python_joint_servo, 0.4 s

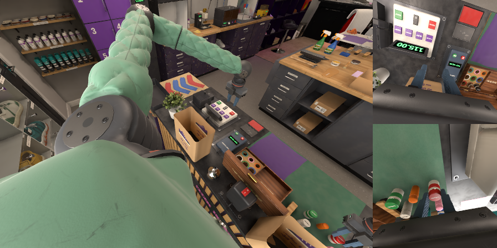R joints 76 52 -111 101 -89 73 50, 634 -311 938, -34 1 -94, -3 -100 0, 29. L joints 105 65 -124 109 89 -68 43, 703 430 1133, 0 0 -100, 0 -100 0, 40. Torso joints 938. Base. Head 55 50. Camera 109 65 1693, 36 53 -77, 82 -57 -1
right.servo_j([1.328, 0.907, -1.930, 1.764, -1.560, 1.278, 0.874])
right.gripper.move(0.029)
left.servo_j([1.827, 1.126, -2.169, 1.906, 1.552, -1.186, 0.752])
left.gripper.move(0.040)
torso.move(0.938)
base.move(0.000, 0.000, 0.000)
head.move(0.959, 0.872)

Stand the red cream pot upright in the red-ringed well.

right.servo_j([1.354, 0.921, -1.926, 1.792, -1.549, 1.300, 0.884])
right.gripper.move(0.026)
